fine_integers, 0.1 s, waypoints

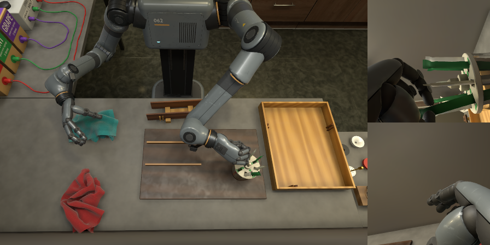R 524 -311 188, 36 81 -47, 92 -23 32, 96, tips 17 -13 122, 29 106 123, 6 107 125, -18 107 121. L 608 267 186, -26 87 -42, -86 -41 -30, 2, tips 17 -32 109, 25 -54 109, 6 -45 65, -13 -42 58. Base. Camera 843 26 945, -41 1 -91, -1 100 2
52402,-31071,18785,-17408,-16481,-13340,9600,1683,-1271,12193,2906,10595,12350,560,10699,12462,-1797,10678,12109,60755,26676,18572,-19114,9676,9434,160,1705,-3159,10876,2461,-5447,10881,560,-4491,6493,-1345,-4191,5777,0,0,0

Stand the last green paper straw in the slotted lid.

52380,-31109,18751,-17403,-16486,-13337,9600,1682,-1267,12195,2905,10594,12350,560,10697,12462,-1797,10676,12109,60895,26760,18059,-19009,9860,9595,33,1830,-3694,10627,2470,-5053,10732,560,-4493,6484,-1332,-4194,5768,-6,0,-8
